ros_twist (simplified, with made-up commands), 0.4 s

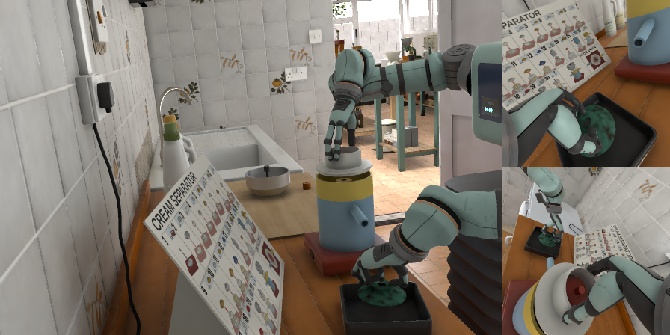R 437 -9 253, 0 0 -100, 71 71 0, 73, tips 12 -2 105, 20 84 106, 5 83 105. L 460 263 64, -18 -33 -93, -91 42 3, 18, tips 13 -18 91, 14 -59 92, 5 -38 53. Base. Camera 747 1065 502, -9 -97 -23, -99 12 -10

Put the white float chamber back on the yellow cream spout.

right_twist: {linear: {x: 0.000, y: -0.002, z: -0.037}, angular: {x: -0.02, y: -0.03, z: 0.00}}
right_gripper: {position: 0.058}
right_thumb: {thumb_x: 0.000, thumb_y: 0.000, thumb_z: 0.000}
right_index: {index_x: 0.000, index_y: 0.000, index_z: 0.000}
right_middle: {middle_x: 0.000, middle_y: 0.000, middle_z: 0.000}
left_twist: {linear: {x: 0.000, y: 0.000, z: 0.000}, angular: {x: 0.00, y: 0.00, z: 0.00}}
left_gripper: {position: 0.003}
left_thumb: {thumb_x: 0.000, thumb_y: 0.000, thumb_z: 0.000}
left_index: {index_x: 0.000, index_y: 0.000, index_z: 0.000}
left_middle: {middle_x: 0.000, middle_y: 0.000, middle_z: 0.000}
cmd_vel: {linear: {x: 0.000, y: 0.000}, angular: {z: 0.000}}
